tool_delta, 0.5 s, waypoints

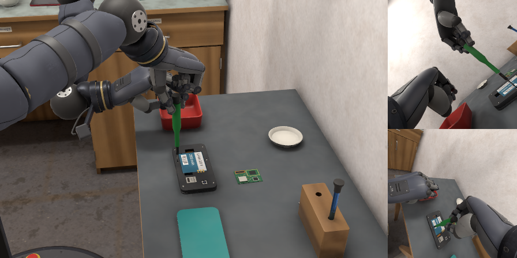R -34 468 780, 5 100 -2, 69 -3 72, 2, tips 15 35 124, 16 59 125, 6 45 63, -10 43 56, -22 42 50. L -33 527 894, 85 49 19, -51 86 6, 0, tips 21 -44 80, 18 -48 125, 6 -43 74, -10 -40 67, -22 -39 60. Base. Camera 1489, 0 56 83, 100 1 0

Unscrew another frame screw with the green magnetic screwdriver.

R500500503499500485498t502518493i503481492m500500500r500499500l500500500 L500500500t500500499i500500500m500500500r500500500l500500500 B500500500
